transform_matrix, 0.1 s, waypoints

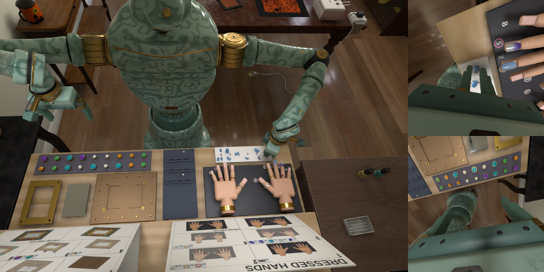R 368 -294 1045, 0 0 -100, 0 -100 0, 110. L 401 407 810, 0 0 -100, 86 -51 0, 19. Base. Camera 784 75 1682, -47 7 -88, 5 100 5
right matrix: 1.000 0.000 -0.002 0.368 0.000 -1.000 0.002 -0.294 -0.002 -0.002 -1.000 1.045; gripper: 0.110
left matrix: 0.508 0.861 -0.002 0.401 0.861 -0.508 -0.001 0.407 -0.002 -0.001 -1.000 0.810; gripper: 0.019
base: 0.000 0.000 0.000

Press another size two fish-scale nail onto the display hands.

right matrix: 1.000 0.000 -0.001 0.368 0.000 -1.000 0.000 -0.294 -0.001 0.000 -1.000 1.045
left matrix: 0.512 0.859 -0.002 0.401 0.859 -0.512 -0.001 0.407 -0.002 -0.001 -1.000 0.802
base: 0.000 0.000 0.001
